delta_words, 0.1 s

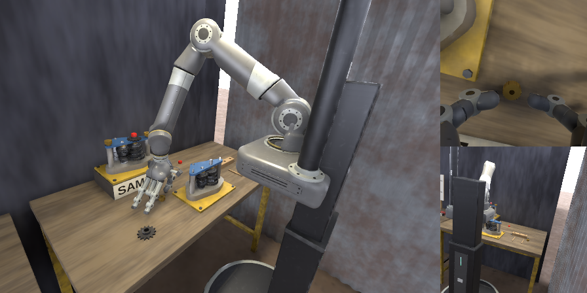R -212 554 740, 0 100 0, -40 0 -92, 38, tips 0 -32 158, 30 124 157, 0 29 160, -30 125 157. Base. Camera 589, 3 37 93, 100 -9 0

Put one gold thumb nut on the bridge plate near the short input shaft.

R right 1 down 8 away 1 open 1t500500500i500501499m500500500r500499500 B500500500
